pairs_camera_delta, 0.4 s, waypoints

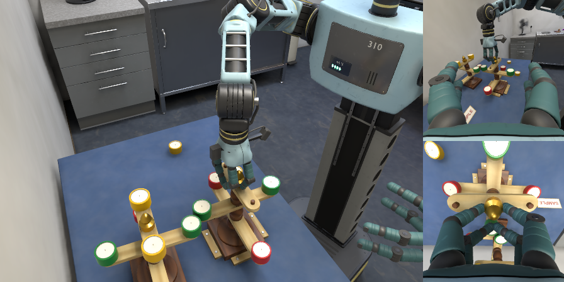R 47 94 783, 1 77 63, 46 56 -69, 23, tips 18 -20 131, 19 20 131, -19 6 126, -19 -5 126. L 293 128 583, -78 -35 53, 63 -40 67, 112, tips 19 66 131, 19 -66 131, -19 -66 131, -19 66 131. Base. Camera 808, -1 -76 -65

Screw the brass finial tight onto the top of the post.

R: position x=-2 y=-3 z=+2 rotation rx=+0.2 ry=+9.4 rz=+7.9 grip=-15 thumb thumb_x=+0 thumb_y=+19 thumb_z=-8 index index_x=-1 index_y=-31 index_z=-15 middle middle_x=+0 middle_y=-13 middle_z=-7 ring ring_x=+0 ring_y=+13 ring_z=-7 | L: position x=+0 y=+0 z=+0 rotation rx=-0.1 ry=+0.0 rz=+0.0 | base forward=+0 left=+0 turn_left=+0.0
